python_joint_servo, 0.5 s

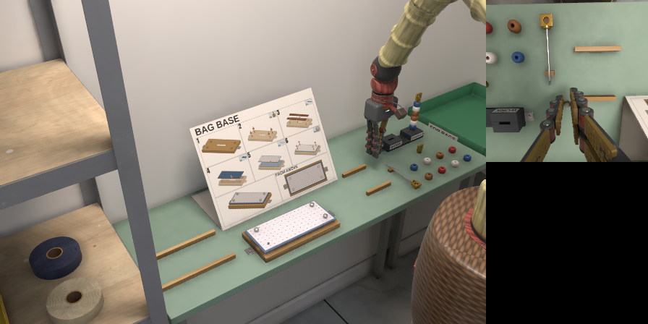R joints 42 25 39 84 0 32 -18, 460 -383 77, 0 -1 -100, 40 92 -1, 11. Torso joints 338. Base. Camera 42 965 975, 47 -68 -57, -84 -54 -4
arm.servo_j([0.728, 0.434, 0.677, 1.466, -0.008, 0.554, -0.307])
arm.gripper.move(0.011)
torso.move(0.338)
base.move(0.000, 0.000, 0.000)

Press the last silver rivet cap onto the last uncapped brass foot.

arm.servo_j([0.529, 0.305, 0.721, 1.609, 0.007, 0.503, -0.120])
arm.gripper.move(0.000)
